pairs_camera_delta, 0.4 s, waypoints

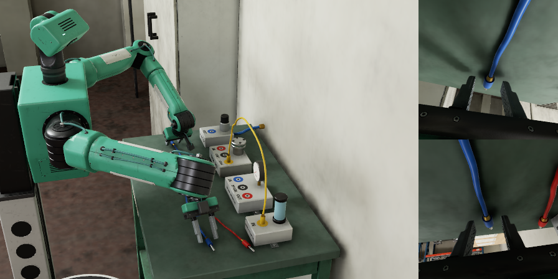R -5 315 1684, 25 95 -17, 92 -18 33, 42. L -156 8 2251, -27 38 88, -91 20 -36, 42. Base. Camera 1103, 0 -88 -48

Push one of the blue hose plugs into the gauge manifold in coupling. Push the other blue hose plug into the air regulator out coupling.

R: position x=+1 y=+4 z=+1 rotation rx=+0.1 ry=+0.0 rz=-0.1 | L: position x=+0 y=+4 z=+3 rotation rx=-0.1 ry=+0.1 rz=+0.0 | base forward=+0 left=+0 turn_left=+0.0
